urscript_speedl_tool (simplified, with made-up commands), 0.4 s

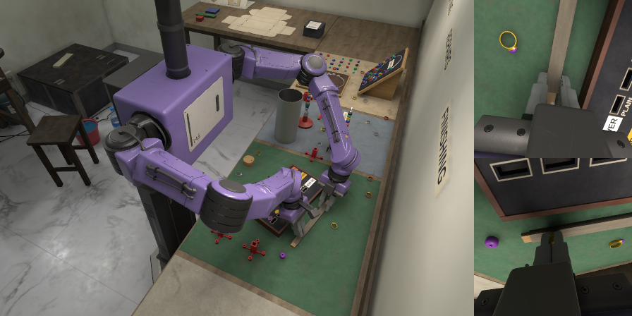R 197 897 562, 26 94 -20, 65 -2 76, 5. L 308 914 678, -17 96 -20, -76 0 65, 19. Base. Camera 930, -1 70 71, 100 1 0

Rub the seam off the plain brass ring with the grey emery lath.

right: speedl(in_tool([-0.006, 0.157, 0.003, 0.00, 0.32, 0.01]), a=5)
right: rq_move(255)
left: speedl(in_tool([0.000, 0.000, 0.000, 0.00, 0.00, 0.00]), a=5)
left: rq_move(255)
set_base([0.000, 0.000, 0.000])
